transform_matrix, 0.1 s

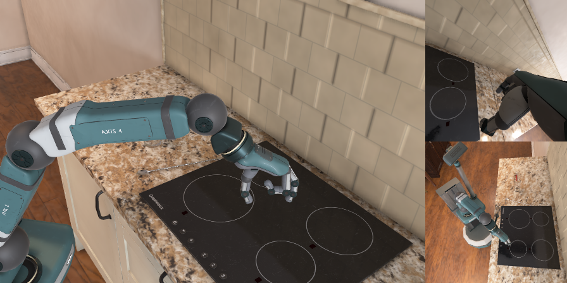R 671 45 276, 10 -3 -99, 99 10 10, 45, tips 15 5 122, 15 86 121, 6 44 74. Camera 642 -645 879, -11 82 -57, 99 15 3
matrix: -0.096 0.990 0.103 0.671 0.995 0.099 -0.031 0.045 -0.041 0.100 -0.994 0.276; gripper: 0.045; thumb: 0.015 0.005 0.122; index: 0.015 0.086 0.121; middle: 0.006 0.044 0.074

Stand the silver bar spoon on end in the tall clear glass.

matrix: -0.192 0.957 0.216 0.655 0.977 0.207 -0.048 0.080 -0.090 0.202 -0.975 0.262; gripper: 0.030; thumb: 0.015 0.016 0.107; index: 0.016 0.075 0.108
